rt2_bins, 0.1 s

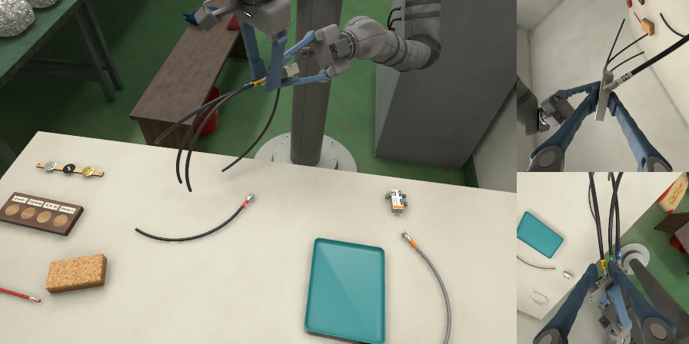R 668 -78 316, -4 4 -100, -66 -75 0, 21. L 633 -53 305, 75 -65 12, 48 41 -77, 16. Camera 1228 13 753, -61 -13 -78, -16 99 -4

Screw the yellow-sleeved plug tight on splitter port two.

0 128 128 128 128 128 128 241 128 128 128 128 128 128 255
